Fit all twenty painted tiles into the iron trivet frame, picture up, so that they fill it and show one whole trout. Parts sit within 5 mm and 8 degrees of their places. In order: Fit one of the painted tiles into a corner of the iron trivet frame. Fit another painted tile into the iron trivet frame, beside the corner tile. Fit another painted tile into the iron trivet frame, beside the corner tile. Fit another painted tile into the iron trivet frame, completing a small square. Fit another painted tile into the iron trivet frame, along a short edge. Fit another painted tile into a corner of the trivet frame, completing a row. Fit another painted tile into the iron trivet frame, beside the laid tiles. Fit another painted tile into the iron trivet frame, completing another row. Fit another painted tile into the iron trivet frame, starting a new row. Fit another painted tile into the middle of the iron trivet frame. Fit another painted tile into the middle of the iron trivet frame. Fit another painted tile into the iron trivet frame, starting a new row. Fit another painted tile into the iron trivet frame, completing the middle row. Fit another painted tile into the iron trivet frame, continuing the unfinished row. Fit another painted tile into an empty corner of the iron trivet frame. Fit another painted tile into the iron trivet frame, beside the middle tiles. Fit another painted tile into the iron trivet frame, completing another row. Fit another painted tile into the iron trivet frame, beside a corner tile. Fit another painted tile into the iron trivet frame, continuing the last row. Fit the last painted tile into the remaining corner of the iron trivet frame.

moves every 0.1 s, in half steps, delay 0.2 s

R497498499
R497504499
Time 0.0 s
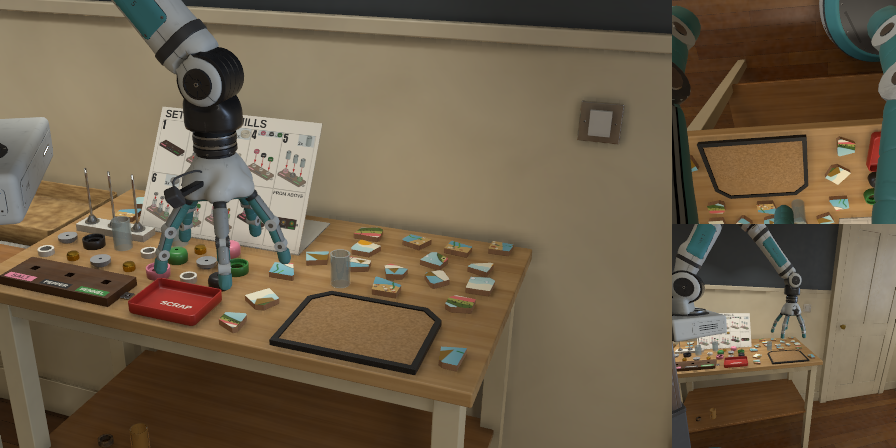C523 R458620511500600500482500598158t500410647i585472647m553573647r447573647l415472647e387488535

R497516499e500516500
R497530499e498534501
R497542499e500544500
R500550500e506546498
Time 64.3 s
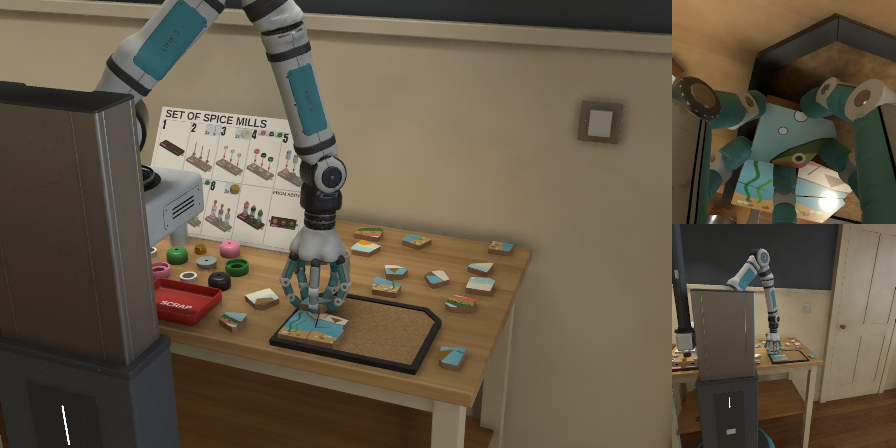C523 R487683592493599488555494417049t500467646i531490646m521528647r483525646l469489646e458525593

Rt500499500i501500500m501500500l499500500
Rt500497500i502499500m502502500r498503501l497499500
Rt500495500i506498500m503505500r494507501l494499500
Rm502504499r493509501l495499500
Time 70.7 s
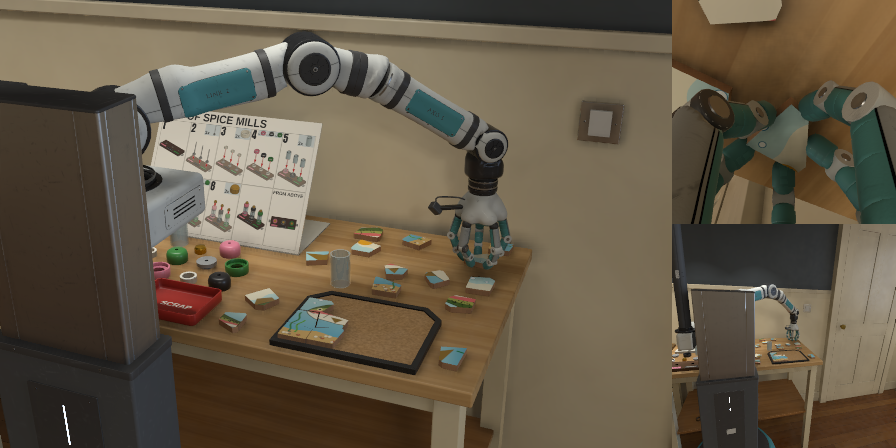C523 R569679634500600499570501571035t500477647i528491646m514519646r482524646l470491646e483567608

R401478458494490502500t500508497i491502497m494493496r507493497l508501498
R389478455495488503500t500508496i490502496m494492495r508492496l509502497
R382476452495488503500t500509496i489503496m493491495r509491495l510502496
R380478449493488505500t500510496l511502496
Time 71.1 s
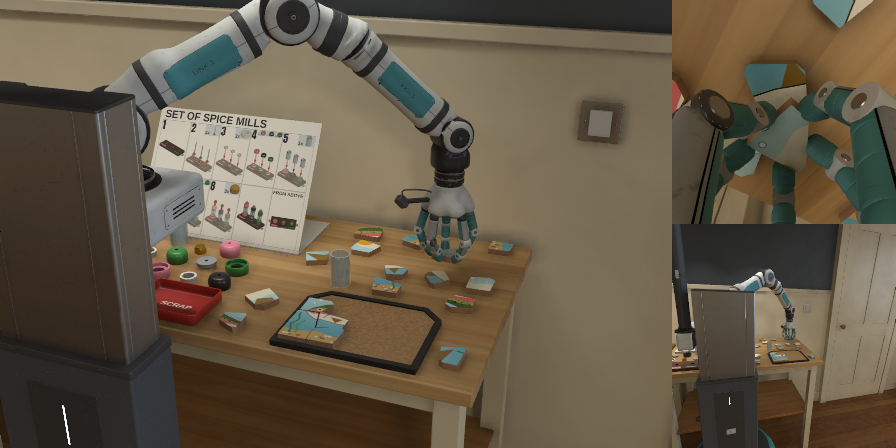C523 R548674626499600496564503577035t500478647i528491646m514519646r482524646l470491646e473545605

R378480450493486505500
R380482451493486505500i488503495
R380486451495488506500l510502496
R381490450495488506500
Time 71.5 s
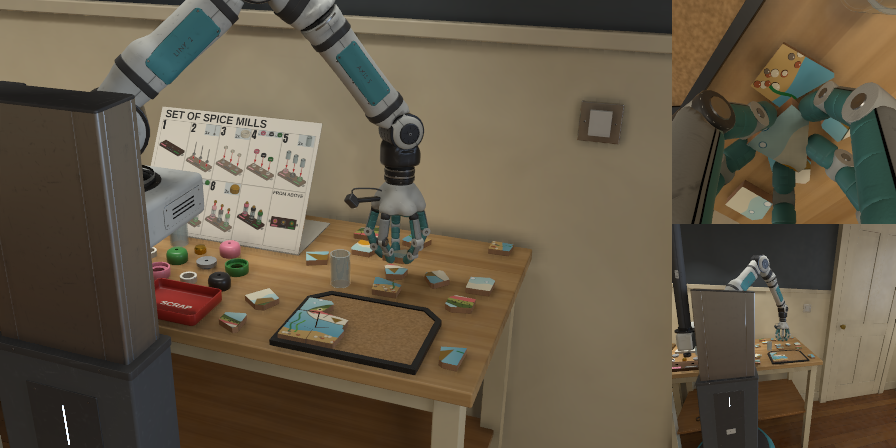C523 R525670616498600492557507582034t500478647i528492646m514519646r482524646l471492646e463532602

R390508452496488505500
R403542457496490505500
R429556471495492503500t500507497i492502497m494494497r507495497l507500498
R463544484
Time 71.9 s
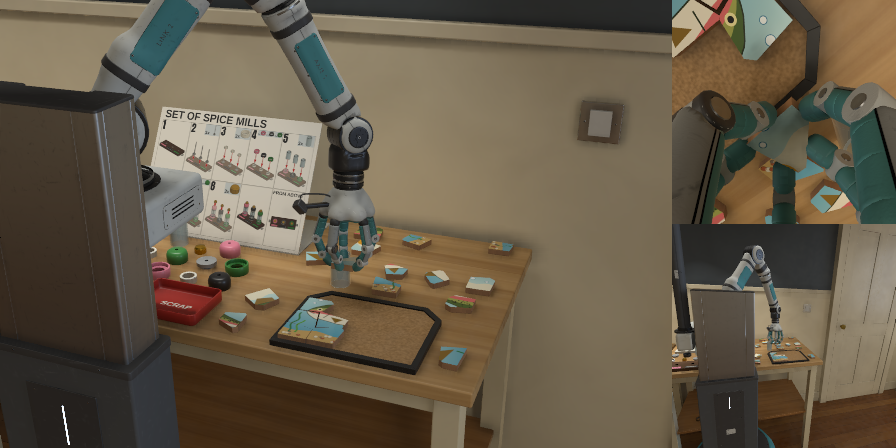C523 R500671605496599489549511587034t500478647i528492646m514519646r482524646l471492646e452521598

R484526494t500508496i491502496m494493496r508494496l508501497
Rt500507497i492501497m494493496r507494497l507500498
hold
hold
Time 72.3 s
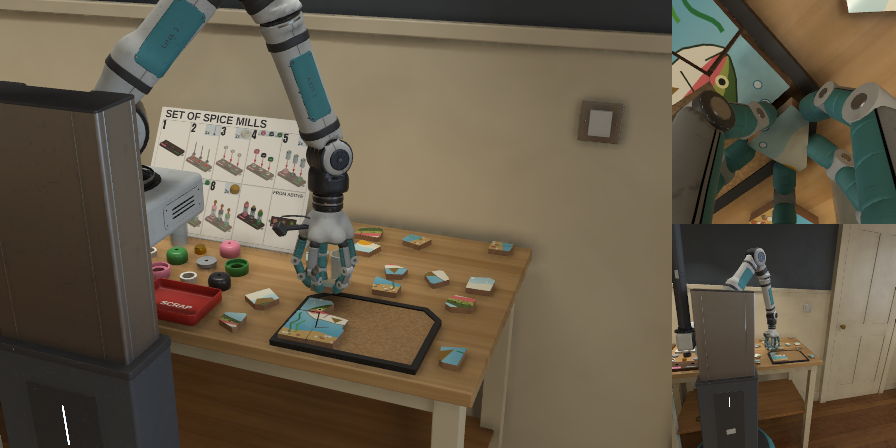C523 R492679602496599487546514588035t500478647i528492646m514519646r482525646l471492646e455524599

R501502497498504501500i492502497r508494497
R501508497498508501500
R499510498
R499510498
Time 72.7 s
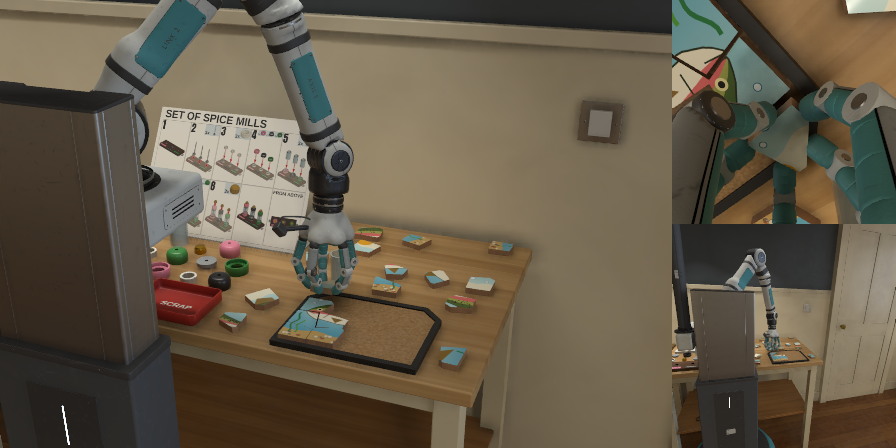C523 R492680602495599486548515586035t500478647i528491646m514519646r482525647l470492646e456524599

R499510498
R499508498
R498504497
R497500495
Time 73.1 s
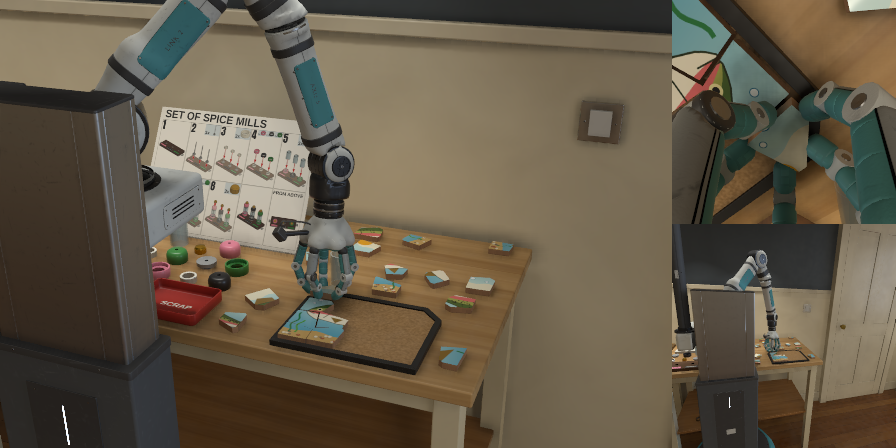C523 R492683602495599486549515586035t500478647i528492646m514519646r482525647l470492646e458527599

R497498492
R498498494
R498498497500502500500
hold
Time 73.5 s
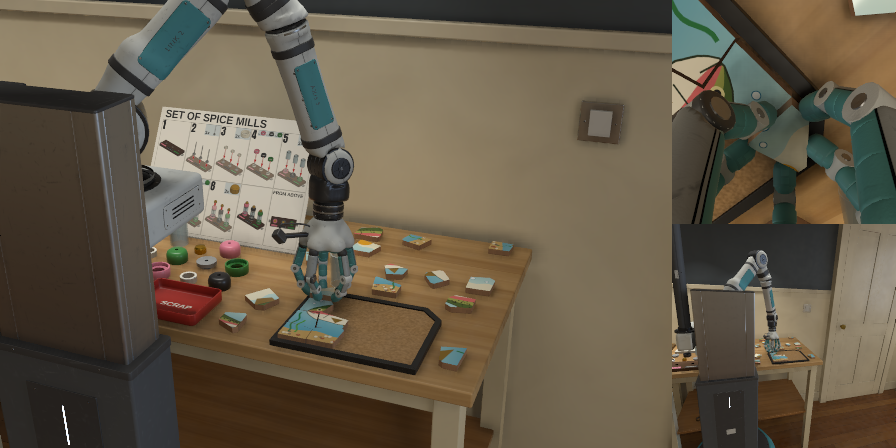C523 R492683600495599486549515586035t500478647i528492646m514519646r482525647l470492646e458527599

hold
Rt500505497i494501497m495495497r506496497l505500498
Rt500502499i498501499m498498499r502499499l502500499
Rt500499500i501500500m500501500r500501500l499500500
hold
Rt500499500m500501500r500501500l499499500
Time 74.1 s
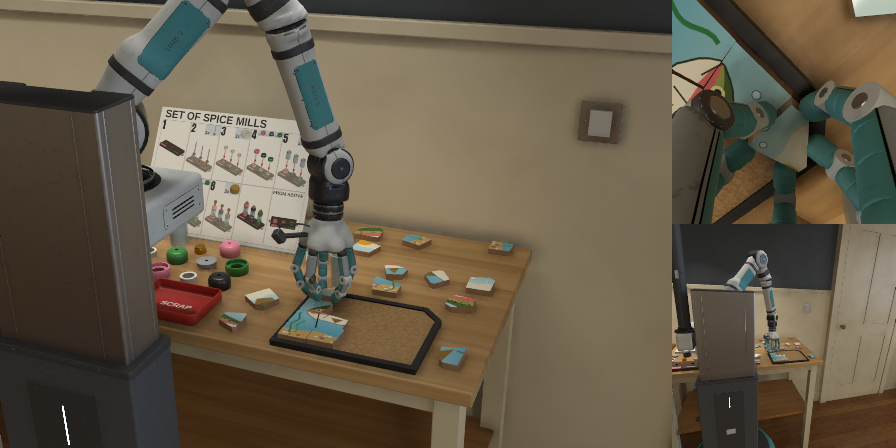C523 R492683600494599486550515585036t500477647i529492646m514520647r482526647l470492646e458527599

Rt500499500i501499500m501501500r500501500l499499500
Rt500497500i503499500m502502500r498503500l497498500
Rt500492500i506497500m505506500r496505500l494497500
Rt500488500i509497500m506508500r495507500l491496500
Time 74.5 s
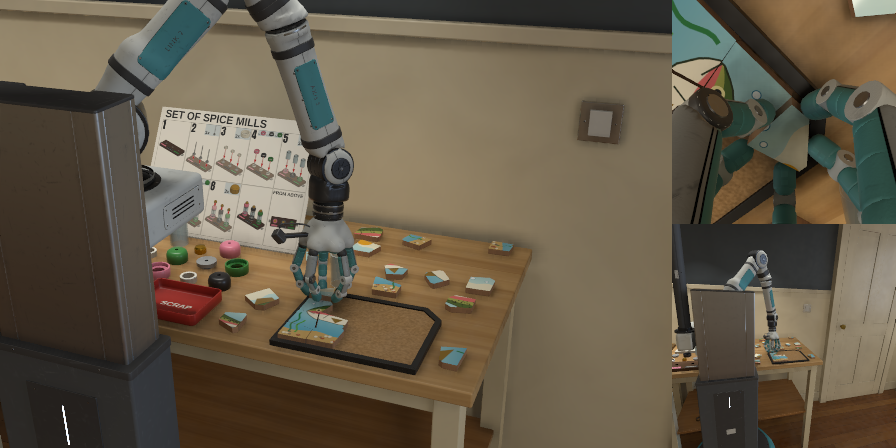C523 R492683600494599486550515585040t500475647i531491646m516522647r481527647l468491646e458527599

Ri506497501r496504500l494497501
Ri503499500r498501499l498498500
Ri500499500r500499500l501500500
Ri498500500r501498500l502500500
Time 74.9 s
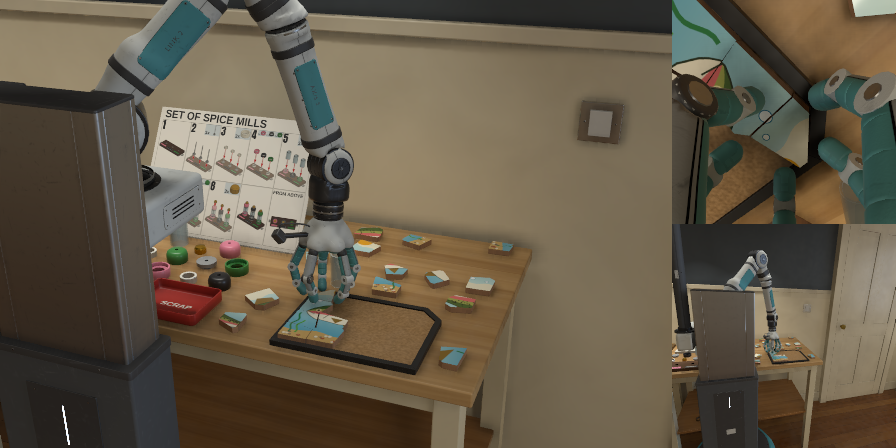C523 R492683600494599486550515585059t500464647i538488647m522529647r476532646l461487647e458527599

Rr502498500l502501500
Ri497501500l503501500
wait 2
R499486498t500497500i503499500m502503500r498502500l498499500
R500470500t500493500i506498500m504506500r496505500l494498500
R501446509500498500500t500492500i508498500m504507500r496506500l493498500
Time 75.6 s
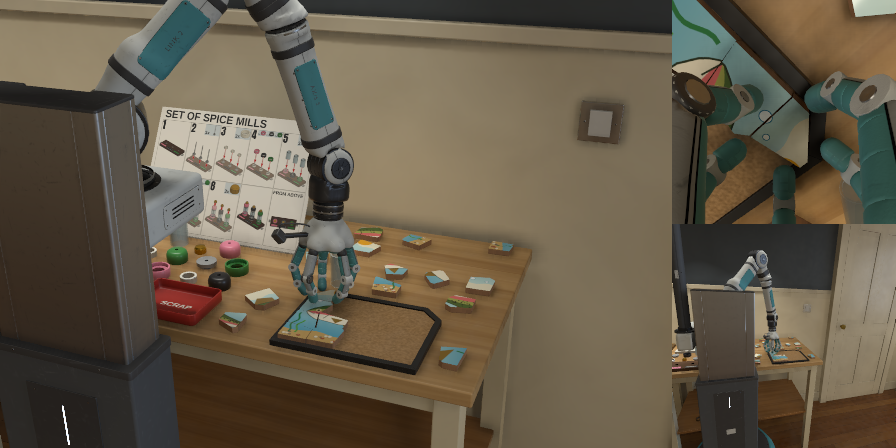C523 R492683600494599486550515585058t500463647i535488647m522530647r478530647l464489647e458527599

R505428525
R514428556503496501500i503499500l497499500
R524440585504494499500r499501500
R532466607506494498500
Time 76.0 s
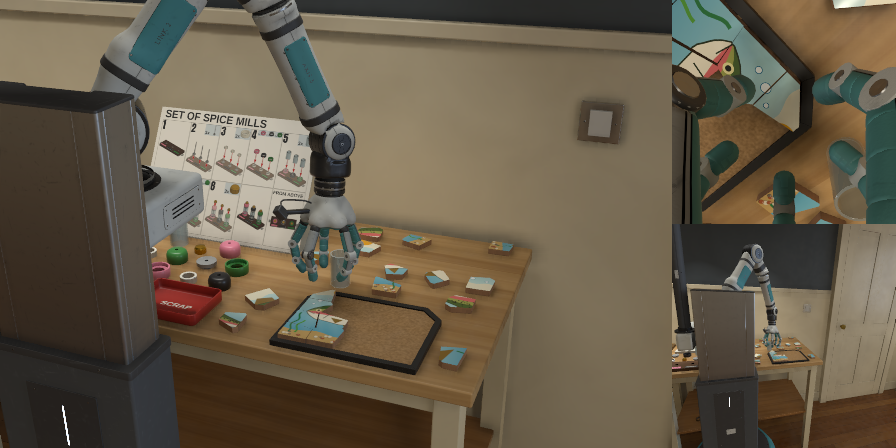C523 R494668607495599487548514586074t500455647i543486647m526536647r474536647l458486647e447519598

R534492617506494498500
R535508619507492500500
R536512616509492499500
R536518616508492497500
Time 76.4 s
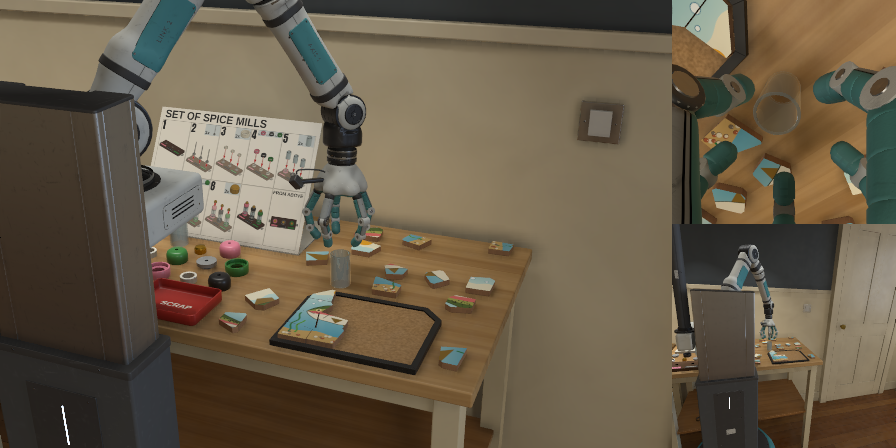C523 R500664629496599490545511589074t500455647i543486647m526537647r474537647l457486647e447520605

R534524617508492497500
R534528617508492497500
R535530614508494497500
R534534610508494497500
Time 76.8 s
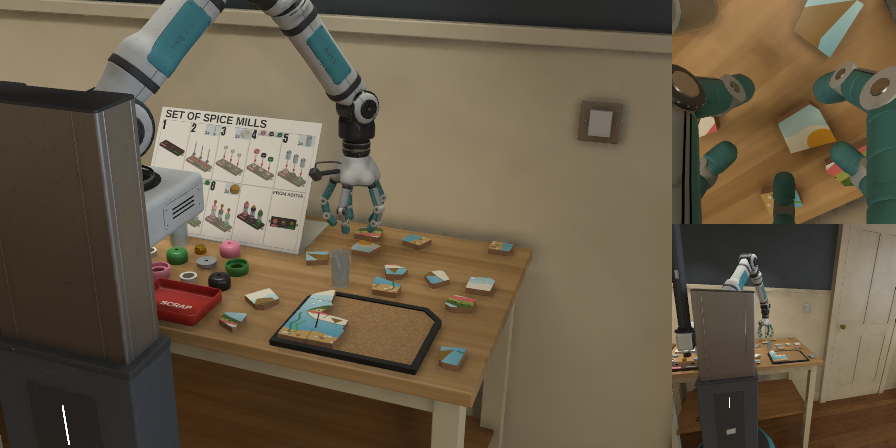C523 R509670659498600495538505592074t500455647i543486647m526537647r474537647l457486647e454532621

R531536602508494497500
R523532576505494497500
R514528546503496498500
R506516520
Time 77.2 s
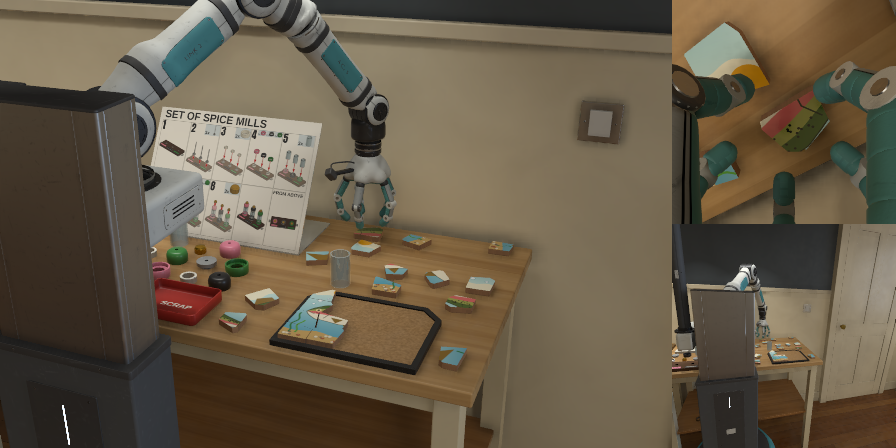C523 R515677681500600499534501594074t500455647i543486647m526537647r474537647l457486647e459546632

hold
hold
hold
hold
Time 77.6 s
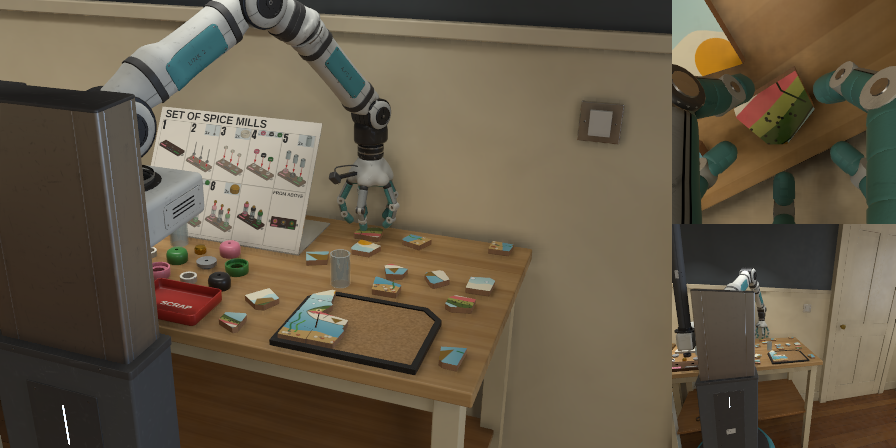C523 R516679684500600500534500594074t500455647i543486647m526537647r474537647l457486647e459549634

hold
R501516497502502499500t500504500i497501500m498496500r502497500l504501500
R502534499t500506500i495502500m497495500r503496500l505501500
R502536499500502500500t500506500m497495500r503496500l505502500
R501524497t500506500i495502500m497495500r503496500l505502500
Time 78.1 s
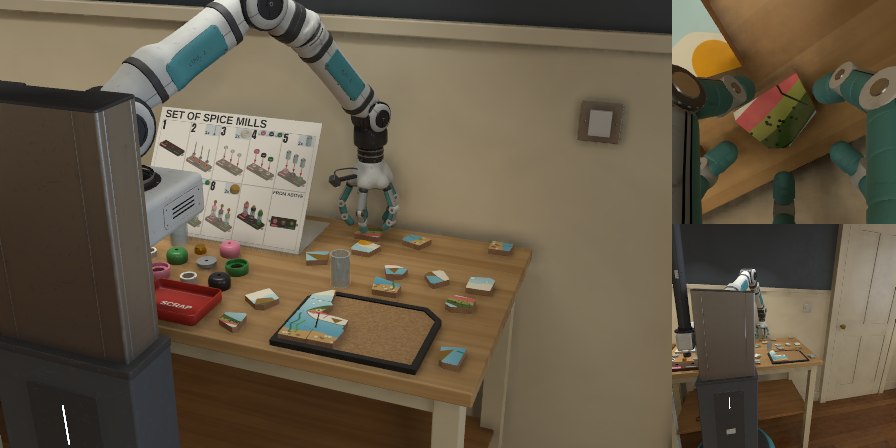C523 R517683684500600500534500594068t500458647i541487647m525534647r475535647l460487647e461551635

R498512497t500506500i495501500m497495500r503496500l505502500
Rt500506500i495501500m497495500r503496500l505501500
R499498498t500501500i500499500m496495500r503496500l500499500
Ri501499500m496495500r503496500l500499500
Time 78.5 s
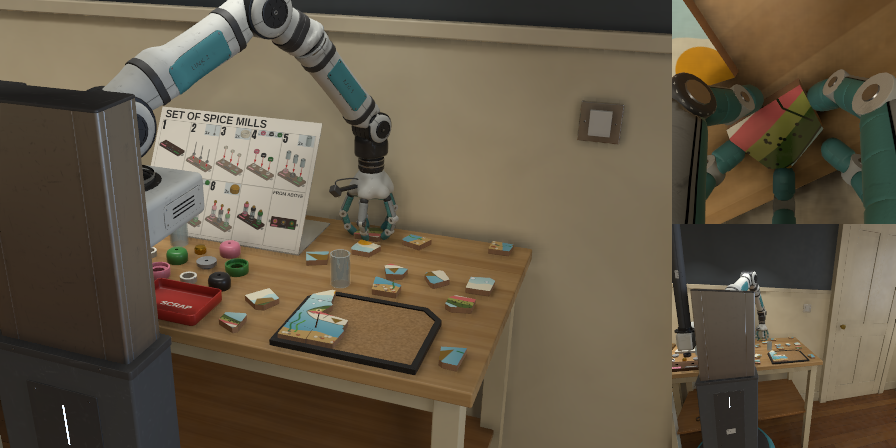C523 R517687684500600500535500594057t500464647i537488647m522529647r478530647l463489647e462553635

Rt500500499m496495499r503496500
Rm496495500r500500499
Rm497495500r499500500
Rm497496500
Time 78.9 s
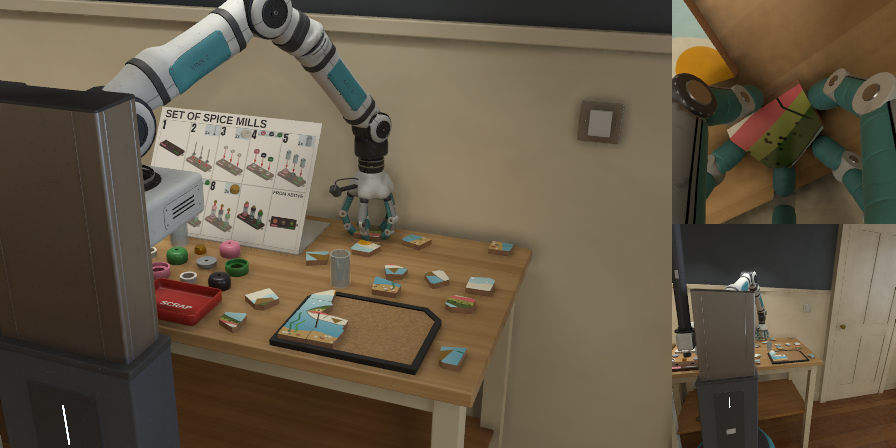C523 R517687684500600500535500594050t500464647i538488647m517523647r480528647l463488647e462553635

Rm496495500
Rt500503499i496501499m498497498r502497499l504501499
Rt500506498i491503497m496494496r505493497l509503497
Rt500510497i487504496m494491494r508490495l514505495
Rm493490494
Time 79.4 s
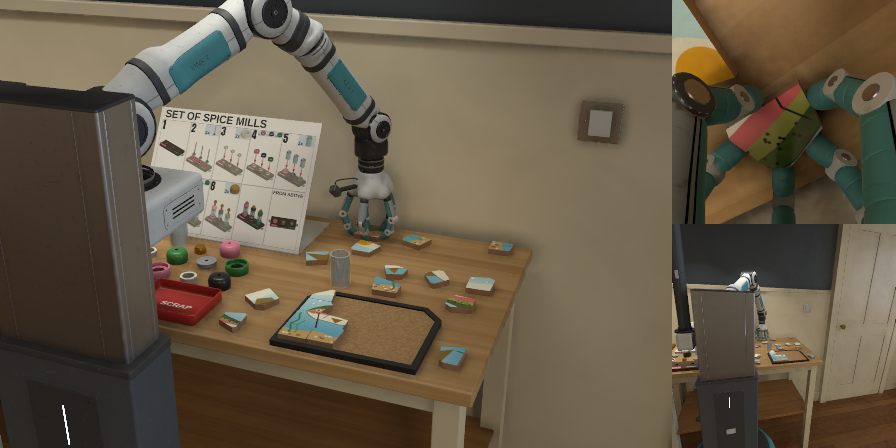C523 R517687684500600500535500594047t500464647i536488646m514520647r480527646l464488647e462553635

Rt500510497
Rl512503496
R499494498
R499484498r506490496l513502496
R498472494
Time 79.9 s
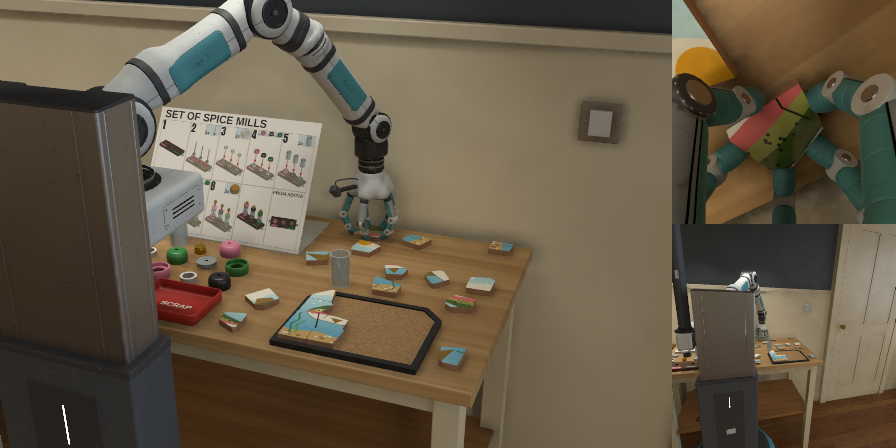C523 R517687684500600500535500594045t500465647i536489646m514519646r481527646l465489646e462553635

R495456475
R491446448500502500500
R486448415500504500500
R482454391500504500500
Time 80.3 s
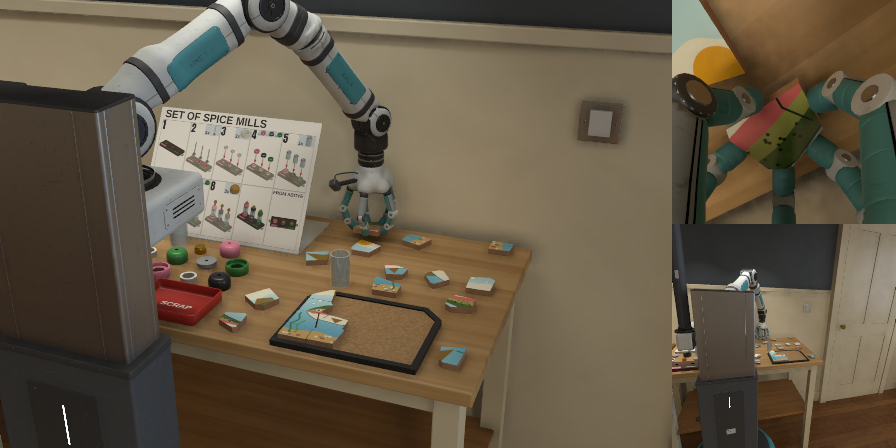C523 R516680680501600500535500594045t500465647i536489646m514519646r481526646l465489646e459545631

R481458380500504500500
R481460377498506501500
R480462375498506501500
R479466377498504501500
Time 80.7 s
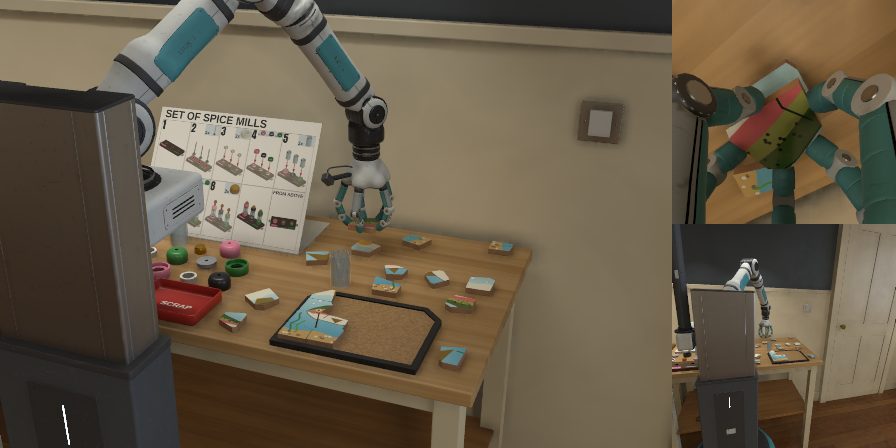C523 R513671660501600501538499593045t500465647i536489646m514519646r481526646l465489646e456533620

R479476377498504501500
R480488375498506501500i488502496m494491495r505491496
R481498377500506500500
R481508377500504500500
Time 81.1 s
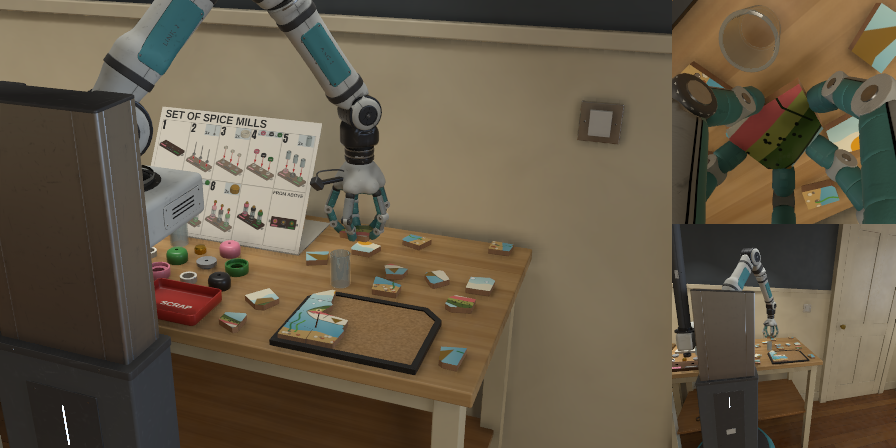C523 R508664629500600501542499591045t500465647i536489646m514519646r481526646l465489646e450521602

R481524377497504499500
R481538380497506499500
R483550398
R487556421498504501500
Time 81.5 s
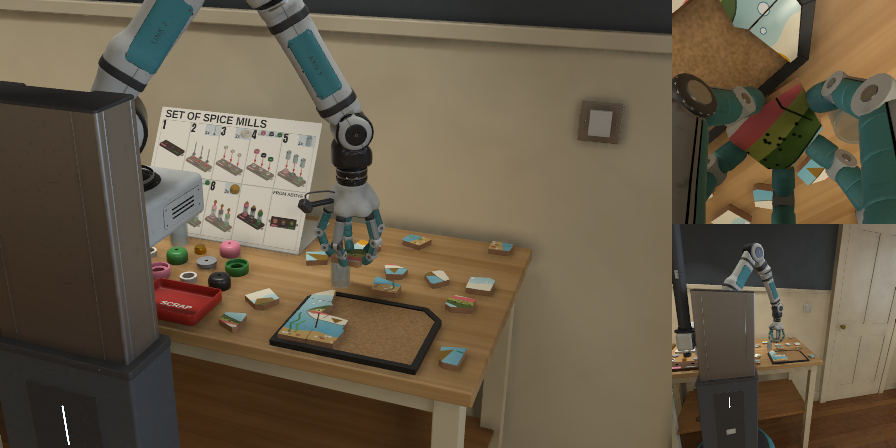C523 R504668602501600501545499589045t500465647i535488646m514519646r481526646l465489646e451520590

R493548454
R498534482
R498516497
hold
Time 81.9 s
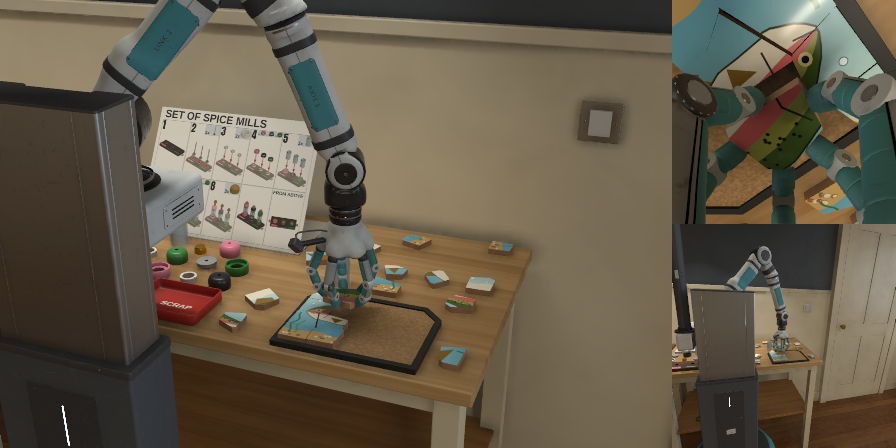C523 R502678587500600501548499588045t500465647i535488646m514519646r481526646l465489646e457524585

hold
hold
hold
hold
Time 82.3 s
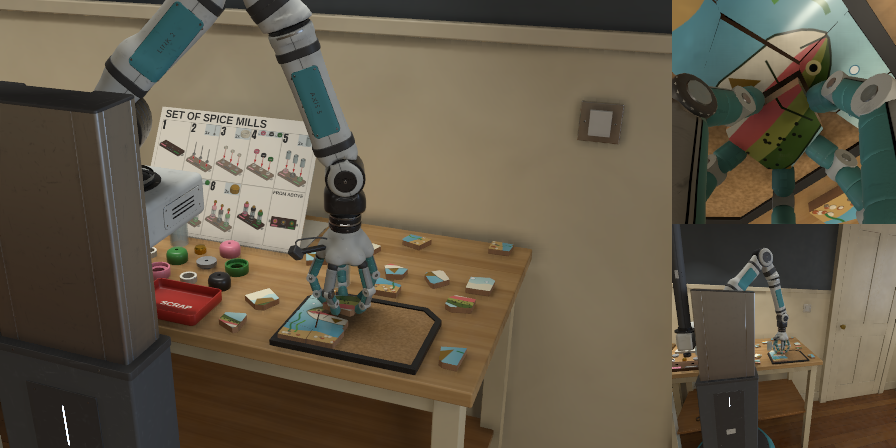C523 R502680587500600500548500588045t500465647i535488646m514519646r481526646l465489646e459525585

hold
R498500501t500510496i488502496m495491496r505492497l513502496
hold
hold
R500498500
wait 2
R499502498501502497500
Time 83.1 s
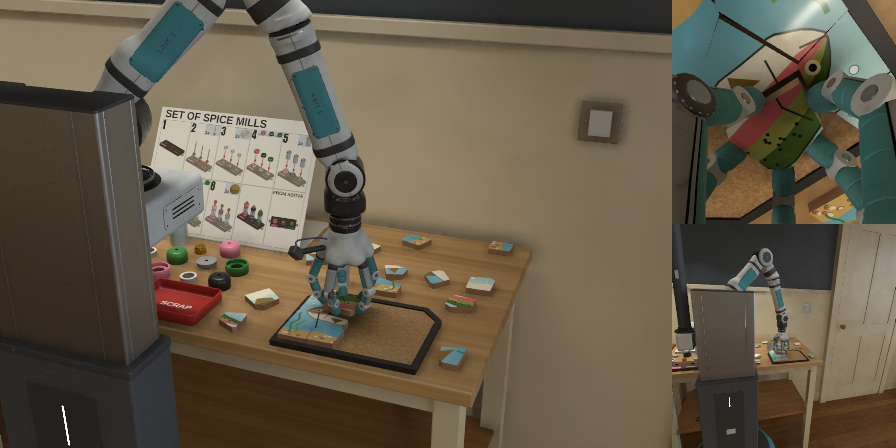C523 R502680587500600500548500588045t500465646i535488646m514519646r481526646l465489646e459526585

R499506498
R498508501500502500500
R497506499
R492502498
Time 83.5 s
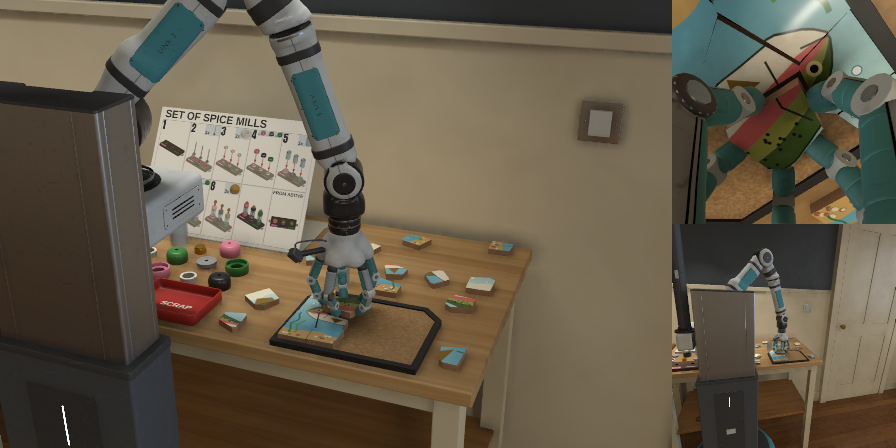C523 R502682587501600500549499587045t500465646i535488646m514519646r481526646l465489646e460526585

R489498498
hold
hold
hold
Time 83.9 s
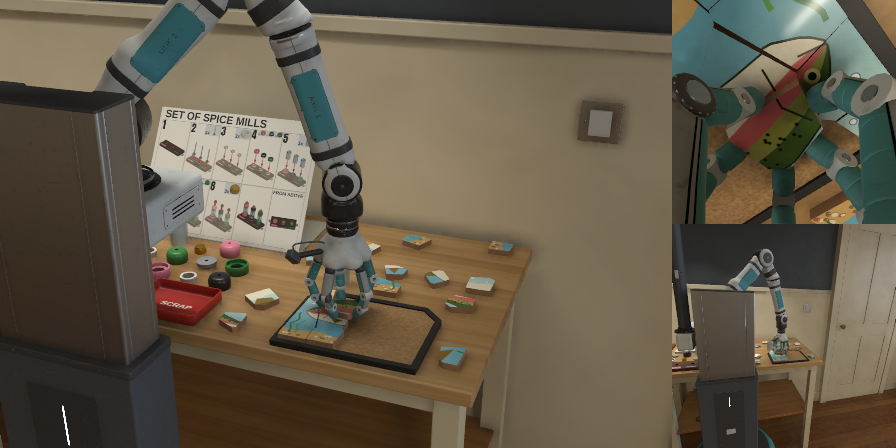C523 R501682587501600500549499587045t500465646i535489646m514519646r480526646l465489646e460526585

R497500499t500505498i494500498m497496498r502496499l507501498
Rt500501500i499500500m500499500r500499500l501500500
Rt500499500i501500500m501500500r500501500l499500500
Rm501500500
Rt500499500i501499500m501501500r500500499l500499500
Rt500499500i501499500r499501500l499499500
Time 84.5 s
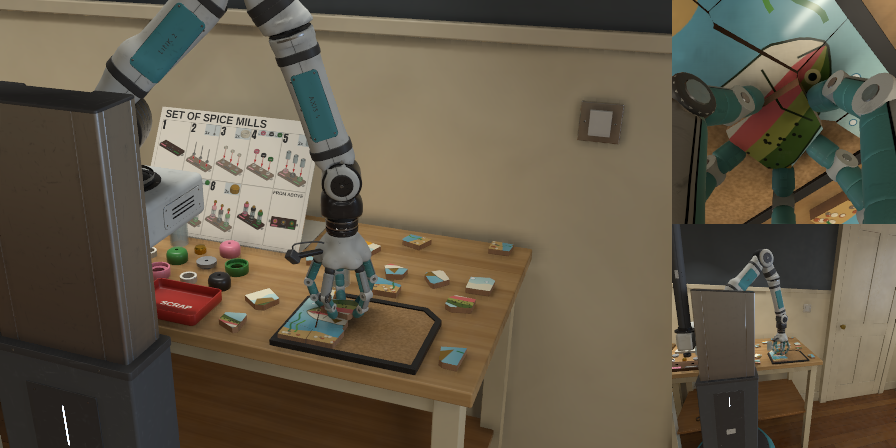C523 R501682587501600500549500587047t500464647i536488646m515520647r480527647l463489647e460526585

Rt500494500i505498500m503504500r497504500l496498500
Rt500491500i508497500m506508499r495507500l493497499
Rt500491500i509497500m507510499r496505500
Rt500494500i508497500m507510500r498503500l498499500
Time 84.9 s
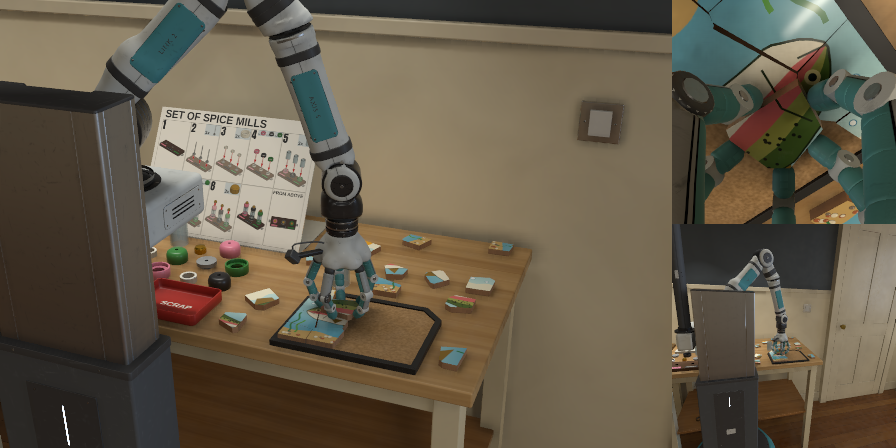C523 R501682587501600500549500587054t500461646i539488646m517523647r478530646l461488647e460526585

Rt500498500l501500500
Rt500502500l503501500
Ri502499501l502501500
Ri501500501m501501500
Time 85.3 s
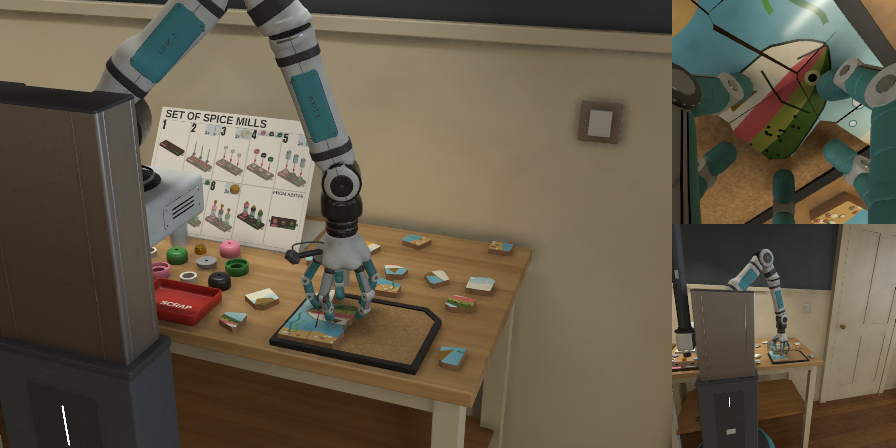C523 R501682587501600500549500587070t500454646i547485646m524533646r475534646l458486646e460526585

Rt500502500i500500501
Ri499500501
Ri499500501
Rt500501500i498500501
hold
Ri498501500
Ri498501500
Ri497501500
hold
R500494500t500498500i498501500m501501500r499502500l499499500
R500482500
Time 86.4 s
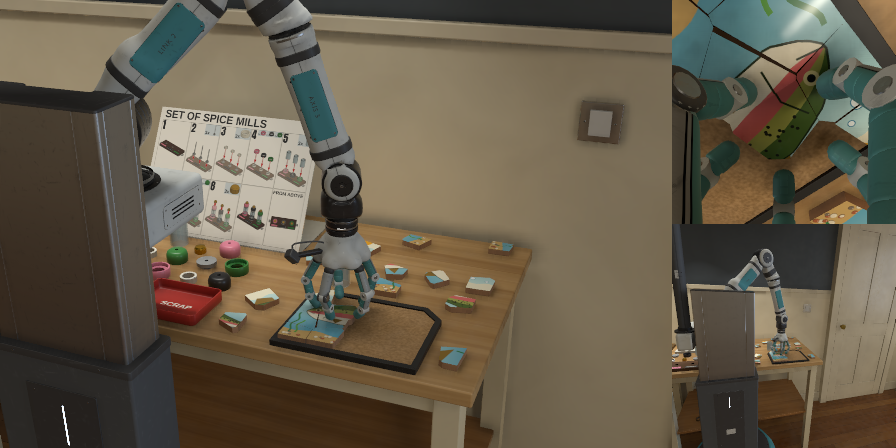C523 R501682587500600500549500587069t500458646i545485647m525534647r475534646l459487646e460526585

R501464512499508498500
R505444533500520500500
R511436563500536500500i499500499
R516444591500554500500i498501499
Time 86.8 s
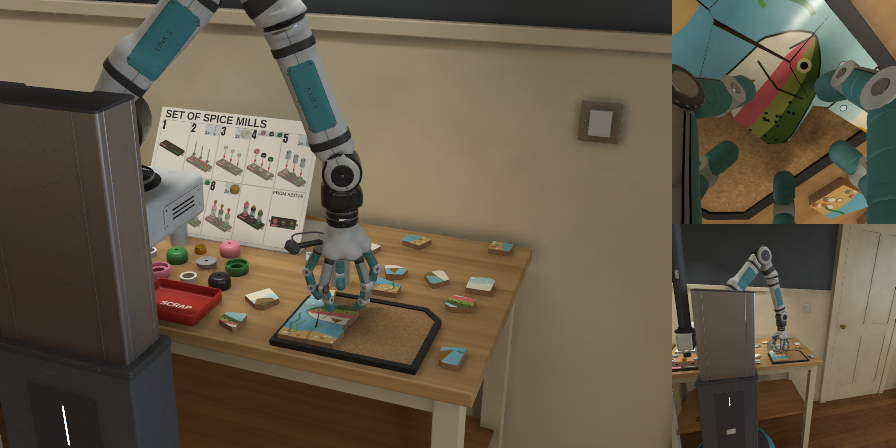C523 R501675590501600500555500583072t500456646i544486647m526535647r474536646l458486646e454522587

R518460611500564500500
R521474616502568499500i499500500
R521488616503570501500
R521496616503572501500
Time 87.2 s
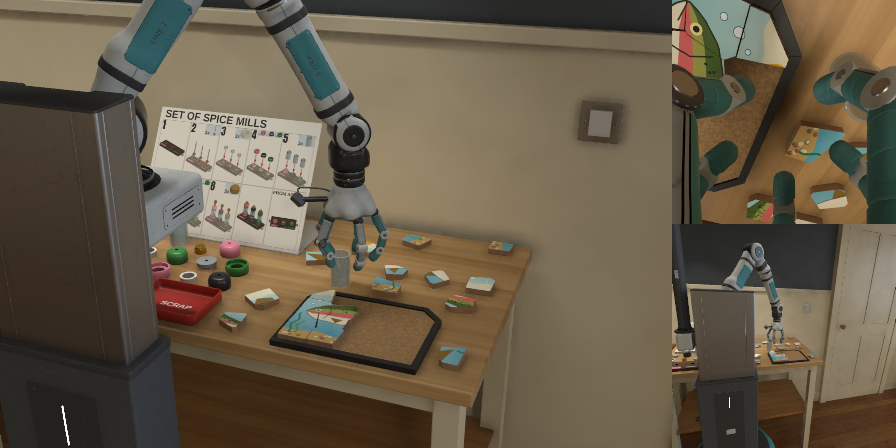C523 R506665613501600499586499550072t500456646i542486646m526535647r474536646l458486646e448519597

R521504619501572502500
R521516619501574502500
R521534619502572499500
R522556613502568499500
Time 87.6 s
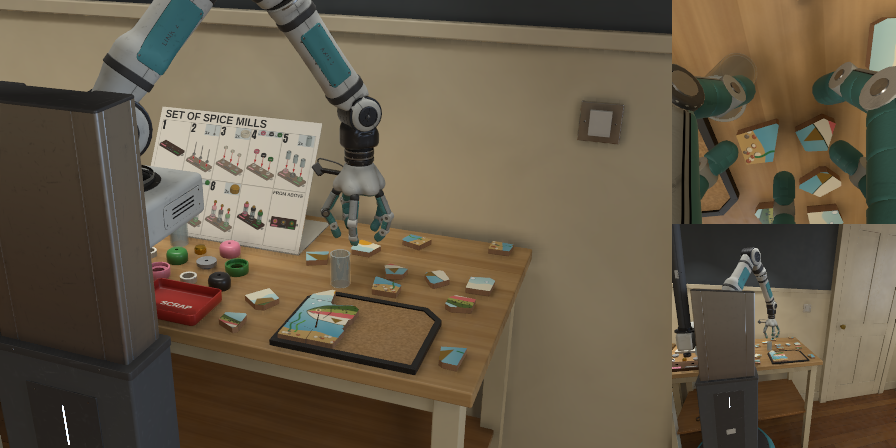C523 R510666639500600499600500497072t500456646i542486646m526535647r474536646l458486646e453525610

R517564595502558499500
R510550564502542499500
R505528533503524498500
R502510511
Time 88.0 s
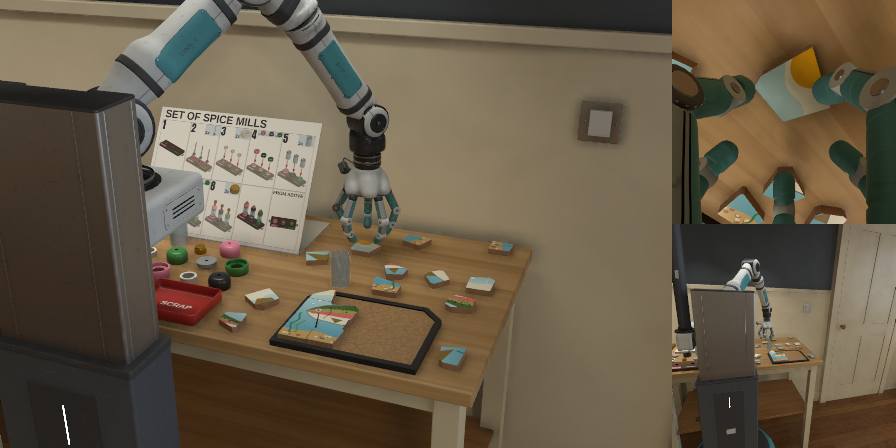C523 R514677659500600498591500458072t500456646i542486646m526535647r474536646l458486646e458536621

R500500500502502499500
hold
hold
hold
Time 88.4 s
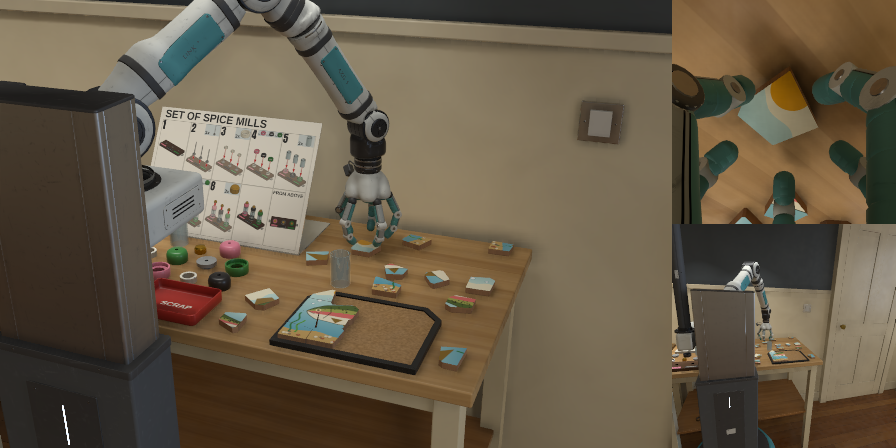C523 R515680662500600500587499451072t500456646i542486646m526535647r474536646l458486646e460540624

hold
hold
R498498497
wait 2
R499518498t500501500i499500500m499499500r501499500l501501500
R500534500t500504500i496502500m497496500r503496500l504502500
R500534500
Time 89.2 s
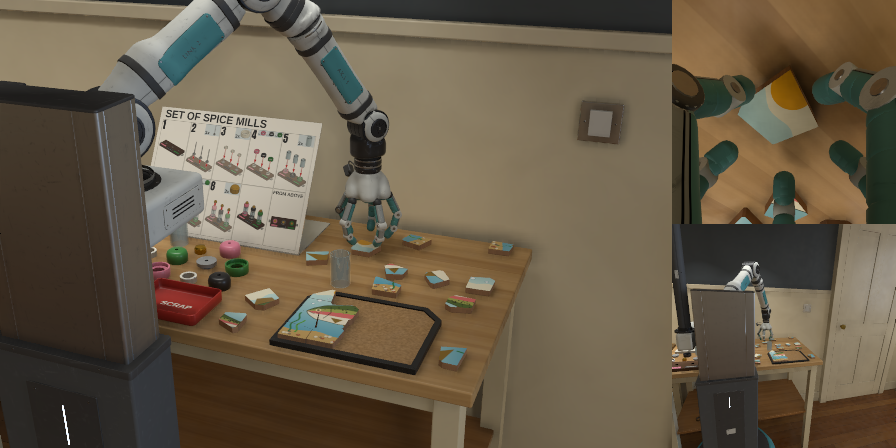C523 R514680662500600500587499451072t500456646i542486646m526535647r474536646l458486646e460540624

R499524498t500504500i496502500m497496500r503496500l504501500
R499512498t500504500i496501500m497496500r503496500l504501500
Rt500504500i496501500m497496500r503496500l504501500
Rt500504500i496501500m497496500r503496500l504501500
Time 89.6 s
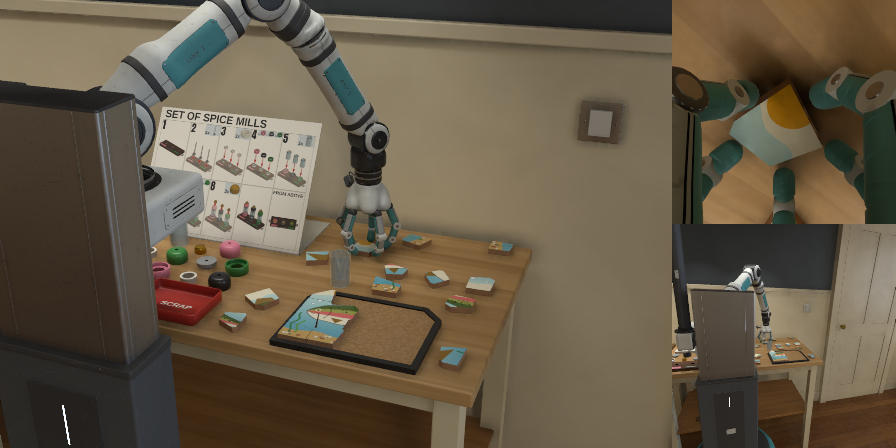C523 R515687662500600499587499451062t500460646i538488646m523531647r477532646l462488646e463544626

Rt500499500i496501500m500500499r503496500l499500500
Ri496501500m500500499r503496500
Ri496501500r503496500
Ri496501500r503496500
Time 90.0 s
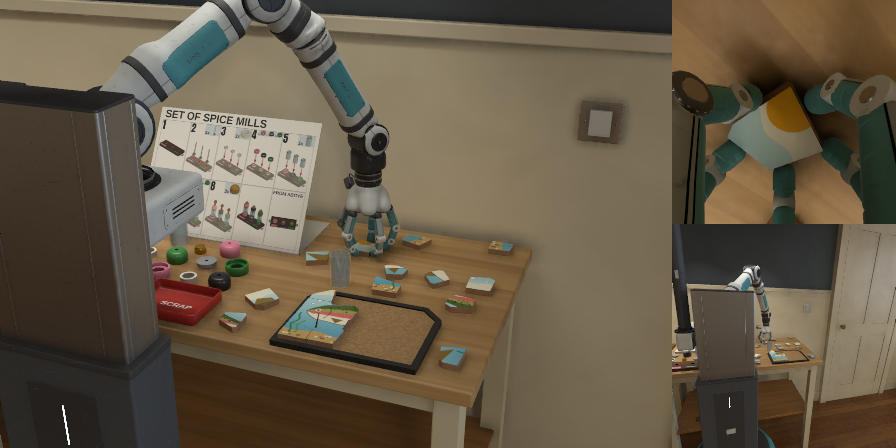C523 R515687662500600500587499451057t500462647i533489646m522530647r481527646l463488647e463544626

Ri496501500r503496500
Ri496501500m500501500r499500500
Rt500503499i497501499m498498499r502497498l504501499
Rt500507498i493502497m495493498r505493496l508502498
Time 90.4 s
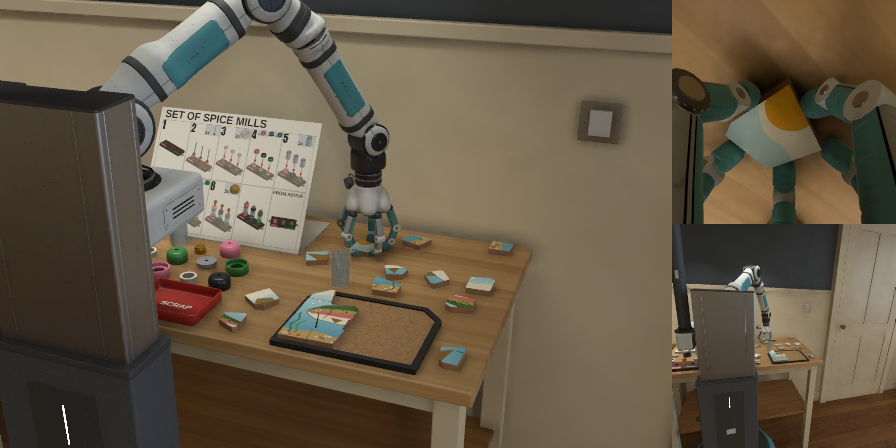C523 R515687662500600500587499451055t500460647i530490647m522530646r483524647l463488646e463544626

R499494498t500510497i489503495m493490496r509489494l513504496
R499482498
R499470498r507490495
R497460499l510503497
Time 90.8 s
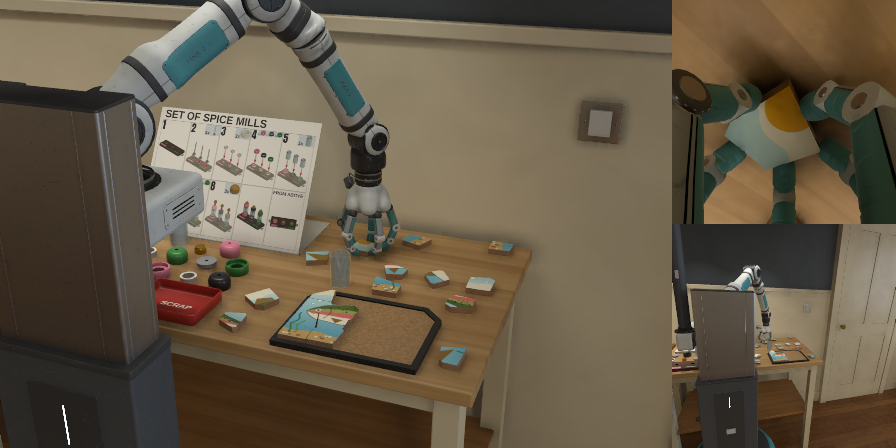C523 R515686662500600500587499451051t500462646i528491646m520528645r484523646l465489646e462543625

R497458499
R499472498
hold
hold
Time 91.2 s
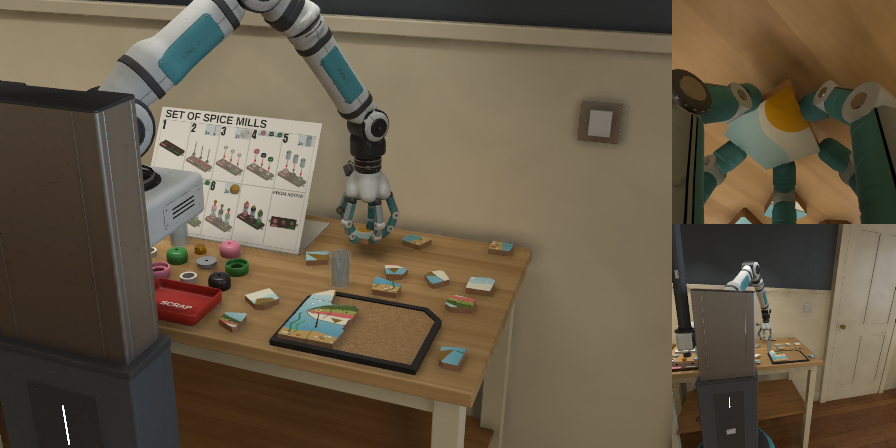C523 R515679662501600500587499451051t500462646i528491646m520527645r484523646l465489646e460539624

hold
B500499500
B499491500
B499477500
R502500496501500502500 B498463500
